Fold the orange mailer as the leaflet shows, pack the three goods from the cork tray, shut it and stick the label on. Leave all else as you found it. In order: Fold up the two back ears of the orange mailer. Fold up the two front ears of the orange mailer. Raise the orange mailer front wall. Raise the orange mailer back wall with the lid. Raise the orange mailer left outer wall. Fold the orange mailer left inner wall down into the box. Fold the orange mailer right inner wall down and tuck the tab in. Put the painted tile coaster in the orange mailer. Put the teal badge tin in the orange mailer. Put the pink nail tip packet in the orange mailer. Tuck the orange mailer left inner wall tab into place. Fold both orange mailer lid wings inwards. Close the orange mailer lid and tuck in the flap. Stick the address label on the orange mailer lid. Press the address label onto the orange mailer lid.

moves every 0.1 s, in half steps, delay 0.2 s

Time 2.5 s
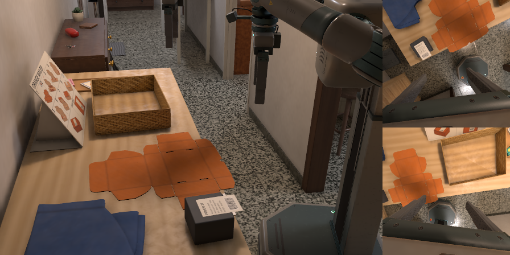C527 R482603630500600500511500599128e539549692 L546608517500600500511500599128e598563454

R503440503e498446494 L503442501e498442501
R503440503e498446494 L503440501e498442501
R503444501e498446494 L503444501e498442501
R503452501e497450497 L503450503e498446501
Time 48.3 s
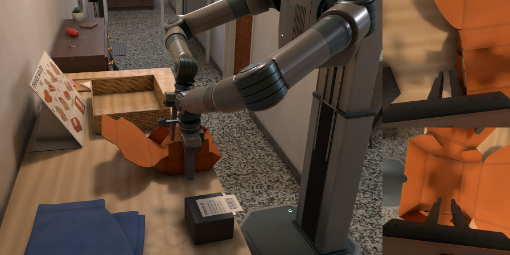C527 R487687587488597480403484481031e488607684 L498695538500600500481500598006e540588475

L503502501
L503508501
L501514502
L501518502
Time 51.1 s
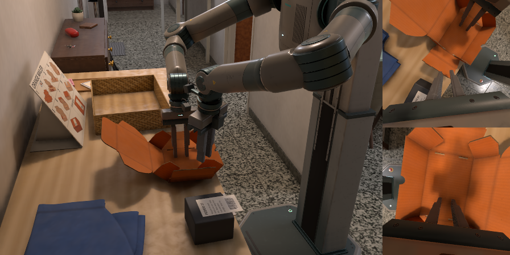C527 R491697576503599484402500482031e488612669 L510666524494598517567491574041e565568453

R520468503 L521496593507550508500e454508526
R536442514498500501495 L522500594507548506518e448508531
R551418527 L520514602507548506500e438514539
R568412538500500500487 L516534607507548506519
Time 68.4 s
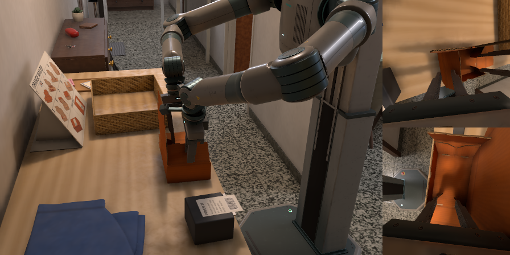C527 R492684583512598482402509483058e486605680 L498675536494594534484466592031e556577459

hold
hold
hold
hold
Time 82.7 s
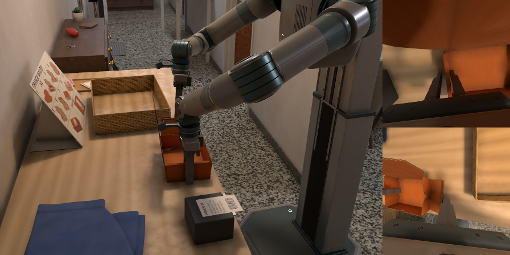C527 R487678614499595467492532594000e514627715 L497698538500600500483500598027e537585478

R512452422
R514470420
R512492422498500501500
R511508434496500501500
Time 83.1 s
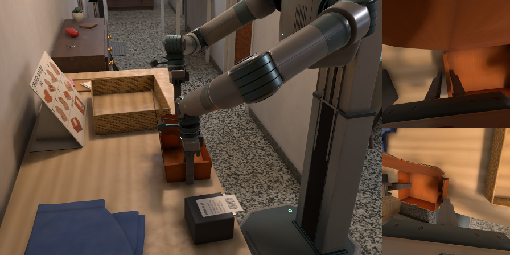C527 R488670600505595469487532594000e506626703 L497698538500600500483500598027e537585478

R509520447494500500510
R507526467496500500509
R503534486497500499531
R501540497497500499500
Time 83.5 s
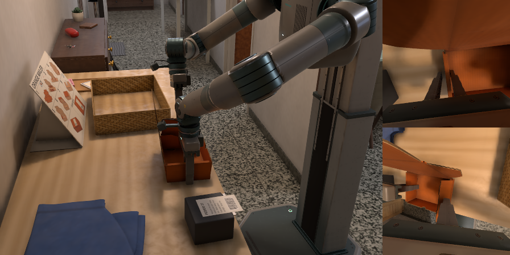C527 R490672593505594467487534593009e505629695 L497698538500600501483499599027e537585478

R501542497496500500539
R503540486494500500500
R506536472493500498511
R507536467
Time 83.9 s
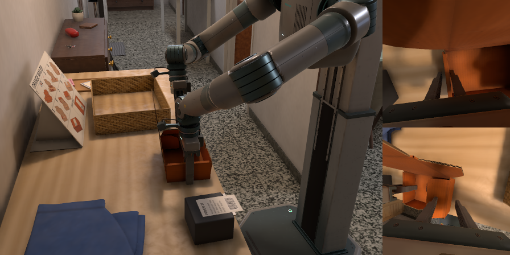C527 R490679592505593465487536592058e508632696 L497698538500600500483500599027e537585478

R507532467497500499497
R505536474503500501500
R503536486510500503494
R502536493514500503500
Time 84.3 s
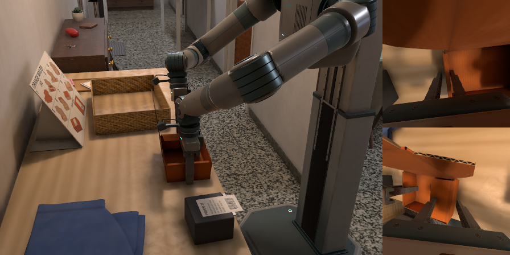C527 R490684587506593463487537592065e509636692 L497698538500600501483499599027e537585478

R500534500520500503495
R500534504526500505500 L503516503
R500534504530500505495 L503512503
R498530507533500507500 L503508503
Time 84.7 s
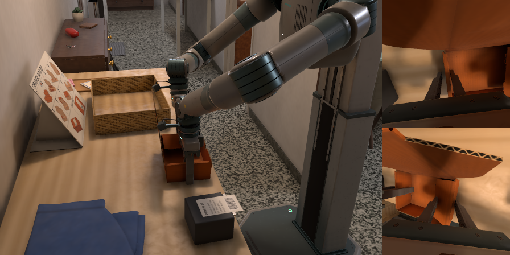C527 R491690586504596472486529595054e508637686 L497698538500600500483500599027e537585478

R498530507534500506492 L503504503
R499526513534500506500
R499520513530500505489
R500512515521500505500
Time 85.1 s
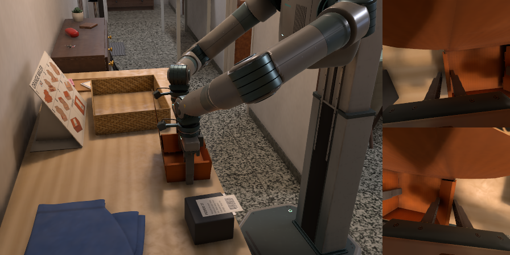C527 R490694587502600490486510598041e505636677 L497698538500600500483500599027e537585478

R500504511511500502487
R498496511
R500494511
L503504503
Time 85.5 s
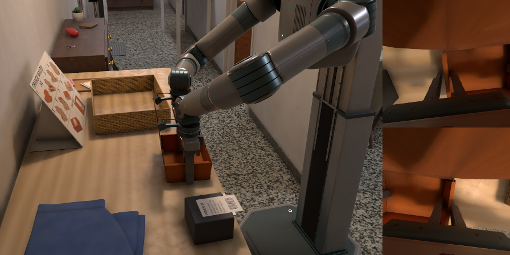C527 R490696589500600500486500599021e504635673 L497698538500600500483500599028e537585478

Le494500507
hold
R500498504500500500490
R500498504500500500490
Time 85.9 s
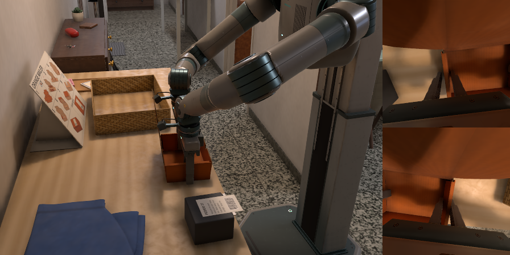C527 R490695590500600500486500599020e504635674 L498698538500600500483500599028e537585478

R501498504501500502490
R502496499501500502495
hold
R501496497500500500500
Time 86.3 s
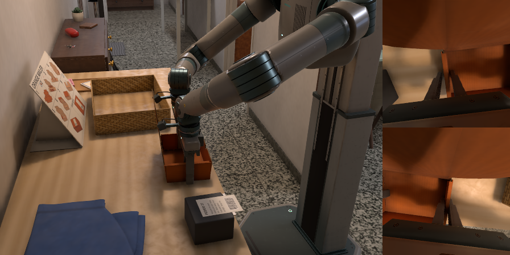C527 R490695591500600500486500599009e504635674 L498698538500600500483500599028e536584478

R501500497
R501506497
R501512497
R503516497
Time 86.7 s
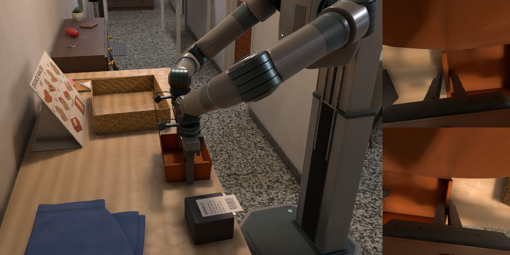C527 R490695591500600500486500599009e504635674 L498698538500600500483500599028e536584478

R503520497
R503524497
R503526497
R503520497
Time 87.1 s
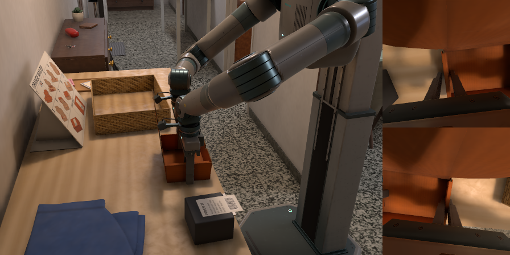C527 R490697591500600501486499599010e504635674 L498698538500600500483500599028e536584478

hold
hold
L503482501
L501456504500502500500
L500416504500504500500
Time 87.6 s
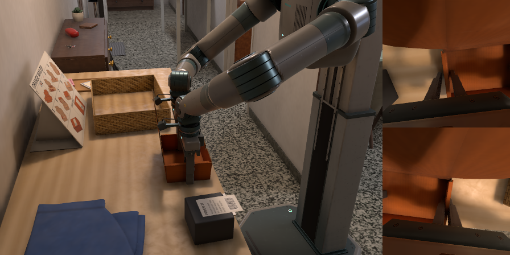C527 R490697591500600500486500599010e504636674 L498698538500600500483500599028e536584478

L498390507501506502500e500426485
Re500500500 L502390521503510507500e503430486
L503408540504514516500
L506438558508520525500
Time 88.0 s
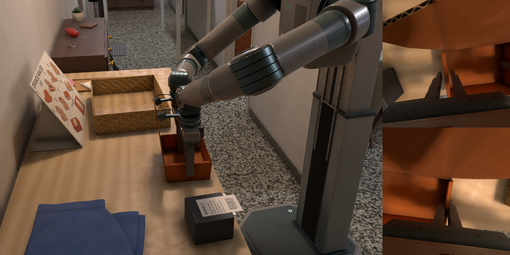C527 R490697591500600501486499599009e504636674 L498683539498600500486499599028e537575475

L506462571510524531496
L507476579511526534500
L508482581512528536496
L507486583513528538500
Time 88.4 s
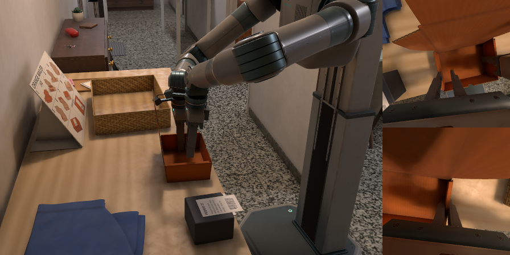C527 R490697591500600501486499599009e504635674 L498675548486599505496494600024e538572474

L507488583513528538497e503542503
L502492583513526538500e503554507
L502494581513526538497e504558509
L500498582513526538500e506568510
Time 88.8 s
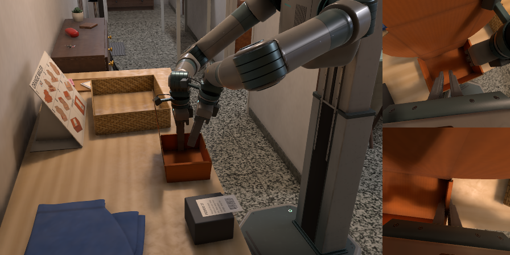C527 R490697591500600501486499599009e504635674 L500673561468593515514489598017e538579474

L500500582513528540496e510572513
L500502582513528540500
L500502582513528540500
L500500582513526538500
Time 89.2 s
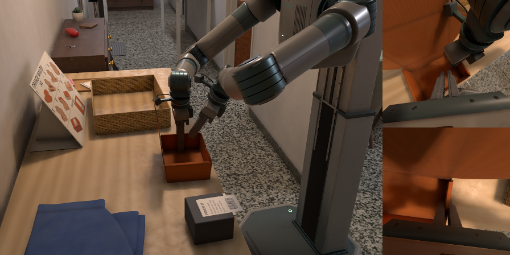C527 R490697591500600501486499599009e504635674 L500673574452583528531486594010e539590476

L501502579512526536490e518576519
L501516564510520531500e518570519
L501532547507516523500
L502542527
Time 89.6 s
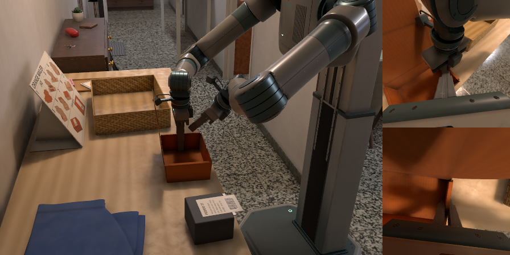C527 R490697591500600501486499599009e504635674 L500673587442570541547488587000e542602479

L501542513503504507500
R504514499 L500538504
R504516500 L498532501
R506518500 L498534501
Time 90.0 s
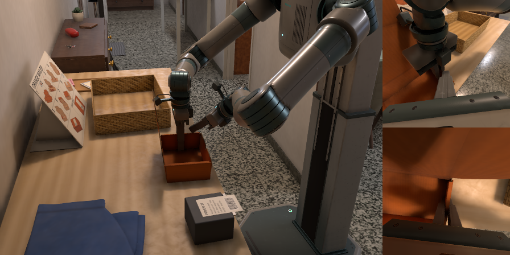C527 R490697591500600500486499599009e504635674 L500679592438563547553490584000e545610481

R506518500
R506520500
R506520500
R506522500
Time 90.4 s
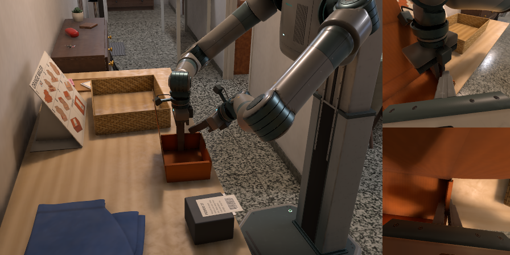C527 R490698591500600500486500599010e504635674 L499679592436561547553490584000e547612480

L503530501
R504512500 L504520500
R504504500 L506506498e481480505
L506478489494500491500e475458497
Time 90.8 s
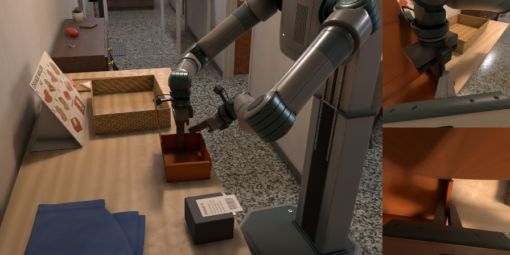C527 R490698591500600500486500599010e504635674 L499680592437561547553490584000e547612480

R505502502502500499519 L505454474493498488500
R505498502 L508442437488494481500
R505494502 L516450397483492472510e494372446
R506490500 L518464364478488466507e505352436
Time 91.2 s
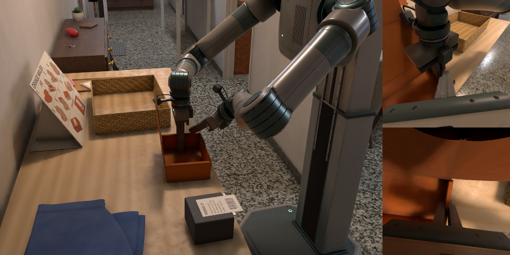C527 R490698591500600500486500599026e504636674 L500676590439565546552489585000e544604478

R504484499 L520472353477488462504e511342440
L520474348477486462500e520346447
L520474348476486460510e524346456
Re499496498 L520474348476484460500e535366458
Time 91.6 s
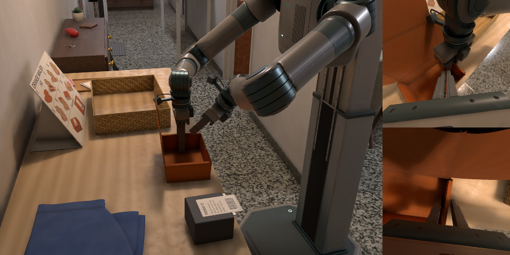C527 R490696591500600500486500599029e504635674 L502670569449579534545491589009e546581468

Re499500498 L520472348476484460505e549394460
L523472349476486460500e557424458
L522472354478486461511e558444462
L521474372481488467500
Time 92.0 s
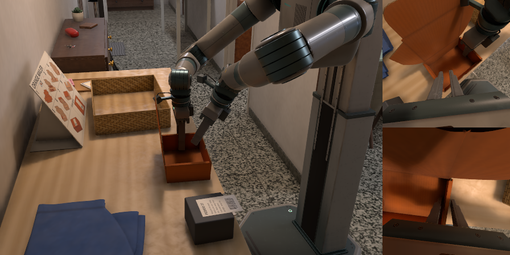C527 R490696591500600500486500599029e504635674 L504666544465592519536495593019e553563460

L517480397485490472500
L511486435
hold
hold
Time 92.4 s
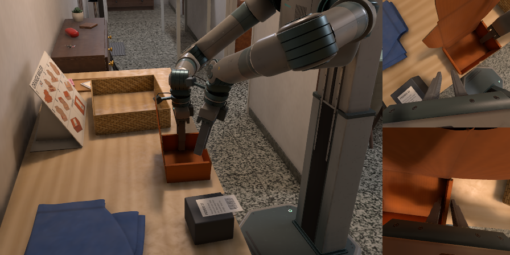C527 R490696590500600501486499599029e504635674 L506662524481598507530499595030e560556456

L501498497497500499500
hold
hold
hold
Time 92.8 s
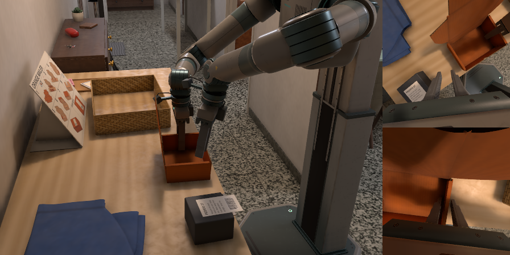C527 R490696590500600501486499599029e504635674 L506662521483598505529500596030e560555456

hold
R503498503 L501500504
hold
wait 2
R501472502 L501494502
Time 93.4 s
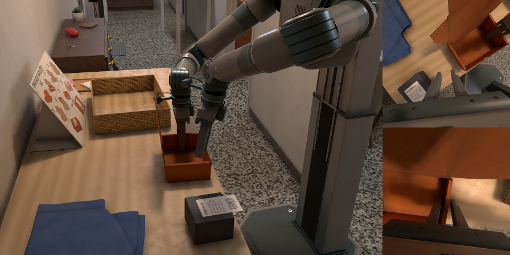C527 R490696591500600501486499599029e504635674 L506662521483598505529500596030e560555456

R502444499 L501490502
R499406498e462452496 L501486502
R501382504e436414501 L503484501499498498500
R494368524501512502500e421380522 L503480501
R493368548501524502503e421362544 L503478501
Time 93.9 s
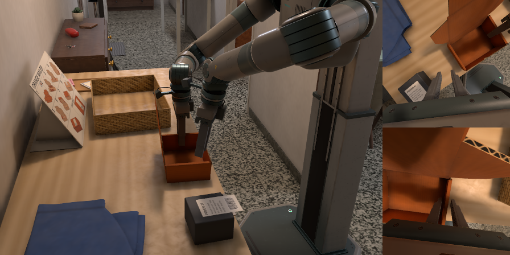C527 R490687590500600500486500599029e499629674 L506661521483598505529500596030e560554456

R489372571503536501500e432358561 L503474501
R488374584503542501507e445358573 L503472501
R487376589503546501500e457358577 L503468501499498498500
R487376589503548501507e472370576 L503466501
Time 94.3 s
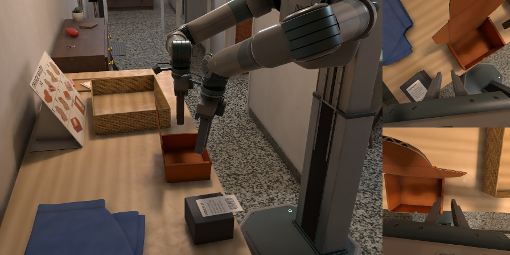C527 R489666597498600501498499600039e487607683 L506658521484599505528500596030e561552456

R486376589503548501500e482370576 L503466501
R486378589503548501507e494384573 L503464501499500498500
R486384596503548501500e505382584 L503462501499498498500
R487394604503546501508e518394590 L504462500
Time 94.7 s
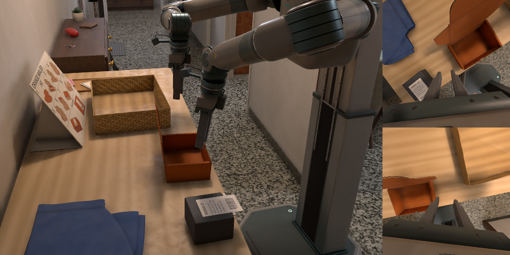C527 R487646611497600502524499597053e484586695 L506652521485599504527500596030e562549456

R489418620503544501500e535418605 L503462501499498498500
R492444634503540501506e552448615 L504462500499498496503
R496470643503536501500 L502462499
R496484650503532501505 L502460499
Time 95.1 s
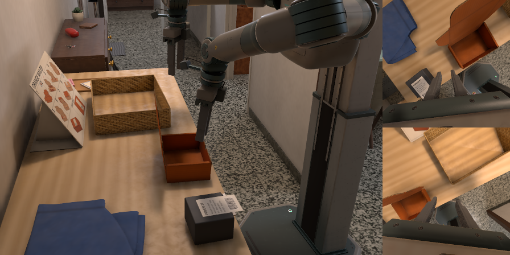C527 R485630628496600504548498588067e489572712 L507647521486599504527500596030e563545456

R499494651503530503500 L502462499499498498500
R499496651503530503505 L504462499
R498498649503530503500 L504462499499498498500
R498498649503530501504 L504462499
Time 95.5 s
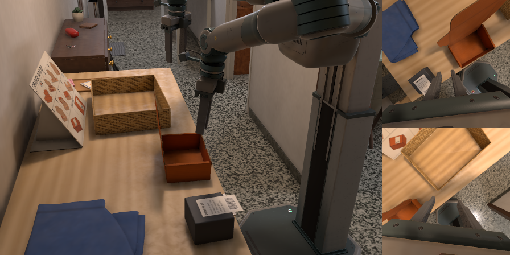C527 R484627652496600506563498577077e504569734 L507640521487599503526500597030e564541456

R498496649503528501500 L504462499499498498500
R498496649503530501505 L504462499499498496500
R498496649503530503500 L507462497
R498496649503530503505 L514466497500498494503
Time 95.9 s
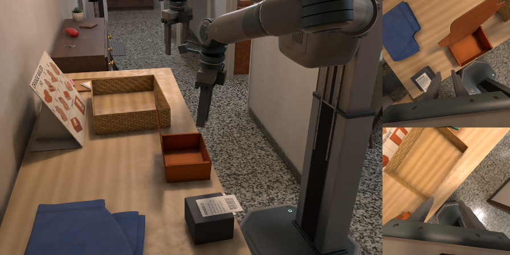C527 R484627676496600507575498566086e523567751 L507634521488599503525500597033e565538456

R498496649503528503500 L521470494500496494500
R498496649503530503504 L528474494500494494503
R498496649503530503500 L531480492499494492500e513486499
R498496649503530503505 L535486491497494493500e513486499
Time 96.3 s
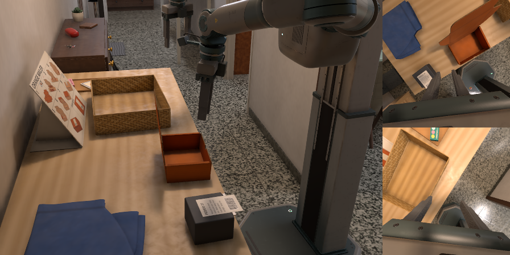C527 R484627700497600509585498553095e542564761 L509629520491600502523500597037e567536456

R500496648503530503500 L533490491497494493500e511488500
R500496648503530503505 L534494493497494493503e508490499
R500496648503530503500e566494519 L531496492
R497496647503528503504 L529498493500496494500
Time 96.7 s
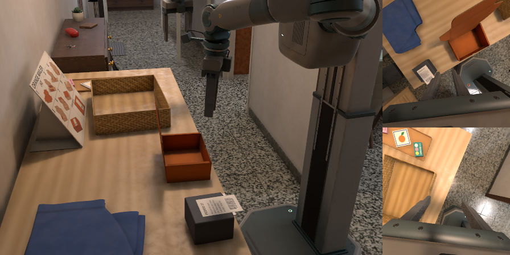C527 R484627725497599511593499537105e558562767 L514627519495600501520500598040e569534456

R499496644503528503500 L525498492500496494500
R500496642505528502510 L521498494500496494504
R499496625505526502500 L519496495
R499496601503520503500 L517498495
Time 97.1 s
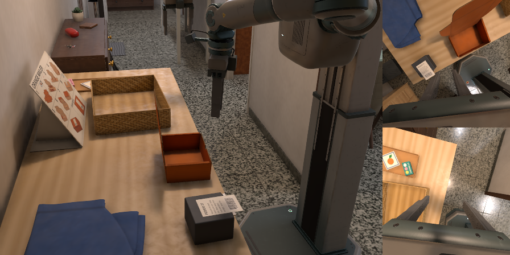C527 R484627749498599512598499522119e567561768 L518627518498600500517500598044e571533455

R501496562
R502496532503506501500
L504498499
hold
